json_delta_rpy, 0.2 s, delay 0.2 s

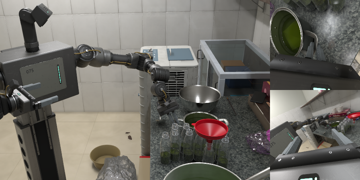R 400 -111 1274, -10 99 -7, 98 8 -18, 110. L 515 531 910, 46 17 -87, -64 -62 -46, 11. Camera 1372 -499 1728, -69 59 -42, 67 75 -3

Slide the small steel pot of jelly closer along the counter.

{"right": {"position": {"x": -0.1, "y": 0.0, "z": 0.0}}, "left": {"position": {"x": -14.3, "y": -18.8, "z": -0.9}, "rotation": {"roll": -0.3, "pitch": -0.2, "yaw": 1.4}, "grip": 0.00}}
